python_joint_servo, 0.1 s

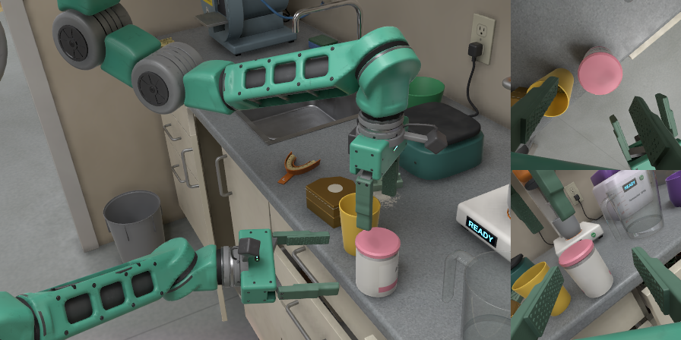R joints -55 -49 37 81 63 57 112, 364 -23 100, 99 13 -9, 11 -97 -24, 86. L joints -24 -12 65 53 129 135 124, 446 36 165, -1 1 -100, -49 -87 0, 89. Torso joints 643. Base. Camera 350 -695 709, -11 84 -54, 99 7 -9
right.servo_j([-0.968, -0.847, 0.645, 1.405, 1.097, 1.001, 1.954])
right.gripper.move(0.086)
left.servo_j([-0.422, -0.213, 1.139, 0.921, 2.257, 2.359, 2.170])
left.gripper.move(0.089)
torso.move(0.643)
base.move(0.000, 0.000, 0.000)

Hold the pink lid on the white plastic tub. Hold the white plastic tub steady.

right.servo_j([-0.933, -0.860, 0.642, 1.386, 1.057, 0.853, 1.934])
left.servo_j([-0.431, -0.189, 1.117, 0.915, 2.279, 2.336, 2.184])
torso.move(0.644)
